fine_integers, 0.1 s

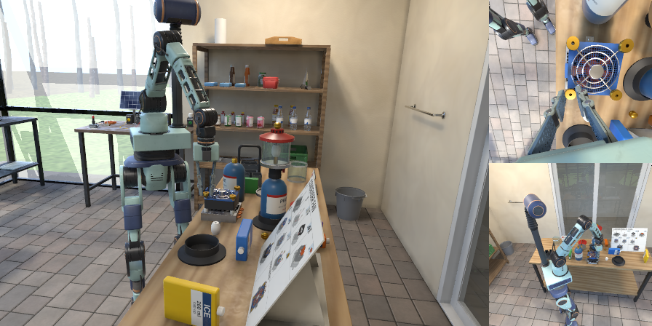R 502 129 123, 1 0 -100, 21 98 0, 25. Base. Camera 1715 -202 573, -90 36 -26, 37 93 3
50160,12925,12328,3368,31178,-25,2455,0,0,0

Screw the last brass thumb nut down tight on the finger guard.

50069,12941,12332,10367,29602,-44,1487,1,-4,0
